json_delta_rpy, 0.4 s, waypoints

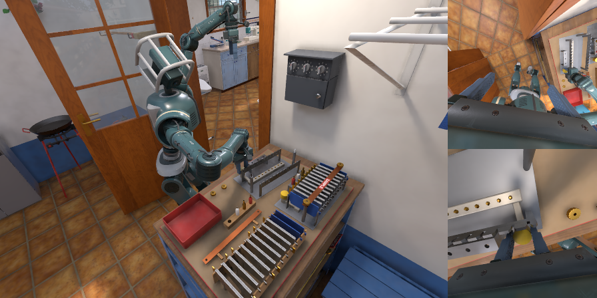R 342 -265 966, -1 -1 -100, -90 -44 1, 34. L 397 130 1448, 0 0 -100, 0 -100 0, 110. Base. Camera 193 -1086 1683, 7 82 -57, 99 -14 -9

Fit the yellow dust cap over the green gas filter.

{"right": {"position": {"x": -0.6, "y": 0.7, "z": 0.1}, "rotation": {"roll": -0.1, "pitch": 0.0, "yaw": 0.0}, "grip": 0.45}, "left": {"position": {"x": -1.0, "y": 0.7, "z": 0.1}, "rotation": {"roll": 0.0, "pitch": -0.1, "yaw": 0.0}}, "base": {"forward": -0.2, "left": 0.0, "turn_left": 0.0}}
